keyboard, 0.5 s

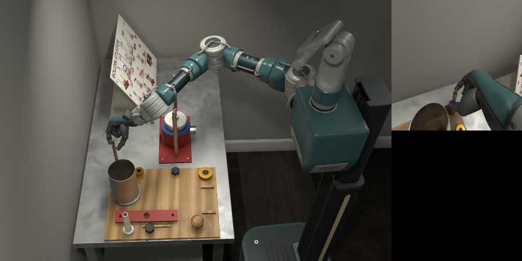R -285 1220 1025, -30 87 -40, -78 1 62, 14, tips 15 26 125, 15 67 125, 7 43 74, -10 40 66, -21 39 59. Base. Camera 1428, 0 75 67, 100 0 0

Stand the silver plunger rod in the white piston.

> a3 f22 w4 x7 thumb 1 7 0 index 0 -4 0
